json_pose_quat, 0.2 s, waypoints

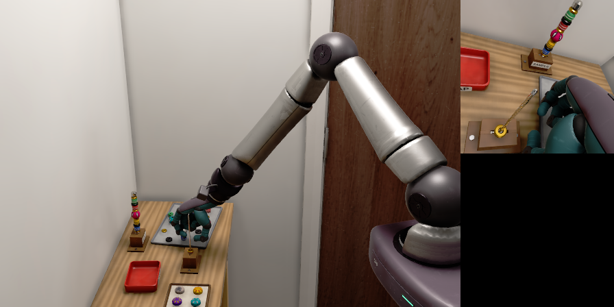R 450 -421 41, 11 13 -99, 70 -72 -2, 11, tips 18 28 106, 18 65 108, 6 43 74, -10 41 66, -22 39 59. Base. Camera 655 788 829, -23 -88 -41, -97 26 -2
{"arm": {"position": [0.450, -0.421, 0.041], "rotation": [0.042, -0.924, -0.373, -0.075], "gripper": 0.011, "thumb": [0.018, 0.028, 0.106], "index": [0.018, 0.065, 0.108], "middle": [0.006, 0.043, 0.074], "ring": [-0.010, 0.041, 0.066], "little": [-0.022, 0.039, 0.059]}, "base": [0.000, 0.000, 0.000]}

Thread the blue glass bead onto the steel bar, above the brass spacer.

{"arm": {"position": [0.452, -0.446, 0.042], "rotation": [0.026, -0.958, -0.283, -0.039], "gripper": 0.012, "ring": [-0.010, 0.041, 0.065], "little": [-0.022, 0.040, 0.058]}}
